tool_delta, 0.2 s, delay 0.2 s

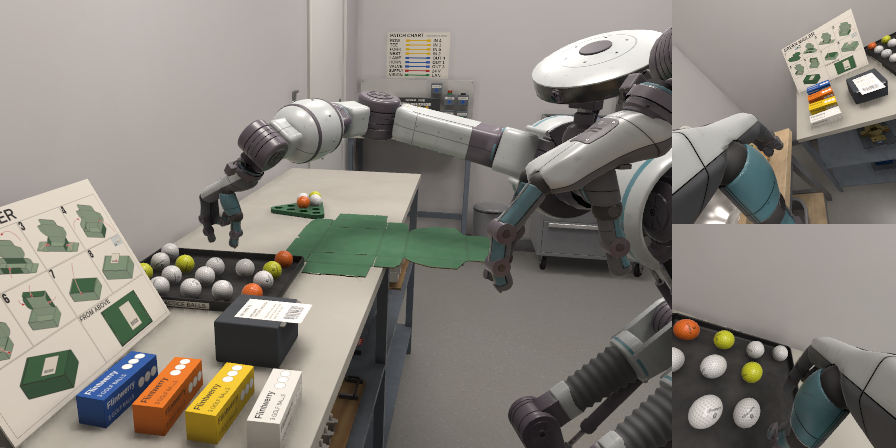R -261 409 1306, 0 100 0, -82 0 57, 30, tips 21 23 153, 22 93 155, 9 54 93. L 243 217 601, 0 100 0, 98 0 18, 119, tips 21 14 152, 30 -130 154, 6 -130 154. Base. Camera 494, 0 28 96, 100 -1 0

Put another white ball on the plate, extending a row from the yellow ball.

R540486510500500502501t500500500i500499500m500500500 L500500499500500500500 B500500500
